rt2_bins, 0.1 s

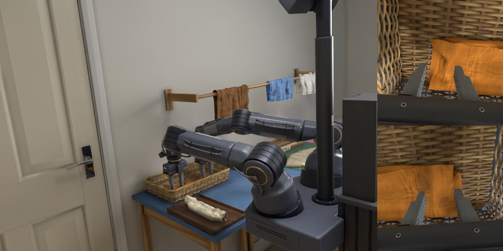R 643 -70 48, 0 0 -100, 0 -100 0, 42. L 642 127 48, 0 0 -100, 1 -100 0, 42. Base. Camera -543 975 631, 76 -61 -20, -64 -76 -9

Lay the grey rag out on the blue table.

0 127 128 133 128 128 128 157 127 128 132 128 128 128 157 128 128 128
